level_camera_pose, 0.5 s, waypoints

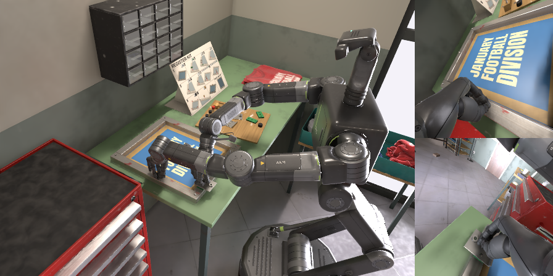R 43 918 896, 13 99 -6, -40 0 -92, 0, tips 13 51 120, 21 46 123, 3 59 126, -12 47 119, -28 52 110. L -143 935 934, 4 99 -16, 32 -16 -93, 0, tips 12 -43 123, 21 -45 123, 5 -48 124, -12 -51 122, -28 -88 110. Base. Camera 975, 3 61 79, 100 -5 0
R511730474513599494460500408000t500500500i500500500m500500500r500500500l500500500 L464734484504599484532484407000t500500500i500500500m500500500r500500500l500500500 B500500500

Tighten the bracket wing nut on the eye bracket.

R509729473508599489419500442001t508530480i498484491m501486494r500499500 L465739482506598483532483407001t509461475i498518489m500510495l500501500
